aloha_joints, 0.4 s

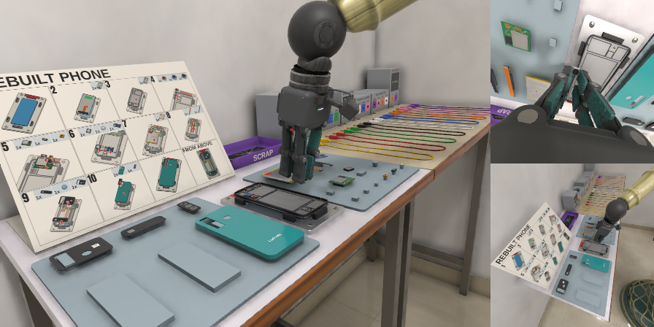R joints 147 31 36 111 -59 -57 54, 713 -164 944, 20 -1 -98, 3 100 -1, 12. Torso joints 442. Camera 370 319 1140, 67 -69 -29, -73 -68 -7
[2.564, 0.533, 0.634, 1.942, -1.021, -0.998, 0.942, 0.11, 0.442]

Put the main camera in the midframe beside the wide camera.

[2.444, 0.423, 0.694, 1.746, -0.980, -1.015, 0.899, 0.09, 0.442]
